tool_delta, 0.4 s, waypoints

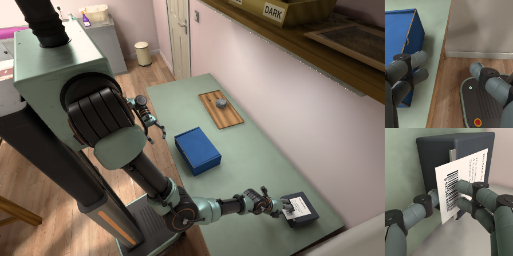R 388 844 292, 75 66 9, 64 -75 14, 16, tips 0 -17 146, 12 16 147, -12 17 147. L -209 784 658, 46 50 -74, -88 14 -45, 49, tips 0 34 145, 12 -32 147, -12 -33 147. Base. Camera 925, -2 73 68, 100 2 0

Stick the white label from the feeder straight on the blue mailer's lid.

R500500500500500500485t500509500i500493500m500493500 L500500500500500500501t500500500i500500500m500500500 B500500500
